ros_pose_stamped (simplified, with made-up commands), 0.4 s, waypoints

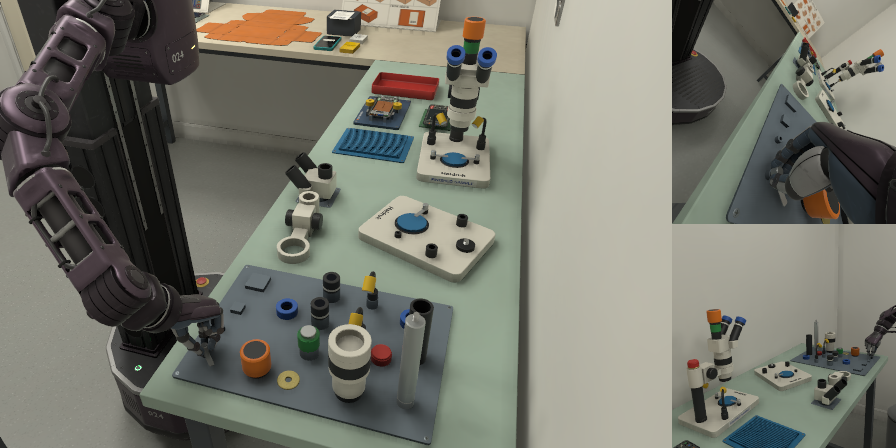R 383 -494 23, 18 -5 -98, 25 97 0, 3, tips 13 29 104, 20 46 106, 5 45 105, -8 34 48, -18 34 43. Base. Camera 732 -965 651, -23 78 -59, 96 28 0
pose: {position: {x: 0.3827, y: -0.4936, z: 0.0230}, orientation: {x: 0.126, y: 0.988, z: -0.013, w: 0.093}}
gripper: {position: 0.0032}
thumb: {thumb_x: 0.0127, thumb_y: 0.0295, thumb_z: 0.1042}
index: {index_x: 0.0204, index_y: 0.0458, index_z: 0.1060}
middle: {middle_x: 0.0048, middle_y: 0.0448, middle_z: 0.1049}
ring: {ring_x: -0.0081, ring_y: 0.0345, ring_z: 0.0476}
little: {little_x: -0.0181, little_y: 0.0344, little_z: 0.0430}
base: {forward: 0.0000, left: 0.0000, turn_left: 0.000}

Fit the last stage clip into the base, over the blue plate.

pose: {position: {x: 0.3842, y: -0.4904, z: 0.0369}, orientation: {x: 0.126, y: 0.988, z: -0.012, w: 0.094}}
gripper: {position: 0.0000}
thumb: {thumb_x: 0.0147, thumb_y: 0.0445, thumb_z: 0.0991}
index: {index_x: 0.0181, index_y: 0.0362, index_z: 0.1019}
middle: {middle_x: 0.0047, middle_y: 0.0403, middle_z: 0.1028}
ring: {ring_x: -0.0089, ring_y: 0.0351, ring_z: 0.0470}
little: {little_x: -0.0181, little_y: 0.0353, little_z: 0.0431}
base: {forward: 0.0001, left: -0.0001, turn_left: 0.000}
